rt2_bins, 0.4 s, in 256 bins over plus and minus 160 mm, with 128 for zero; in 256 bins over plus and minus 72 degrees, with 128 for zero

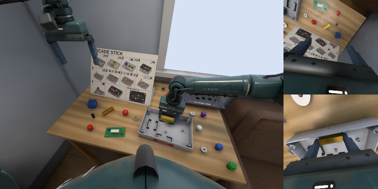R 435 -125 36, -6 4 -100, -28 -96 -2, 69. L 472 238 331, 0 0 -100, 0 100 0, 110. Base. Camera 112 2 511, 72 2 -69, 3 -100 0

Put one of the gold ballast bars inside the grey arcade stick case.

0 129 127 126 128 128 128 121 128 128 128 128 128 128 0 128 128 128
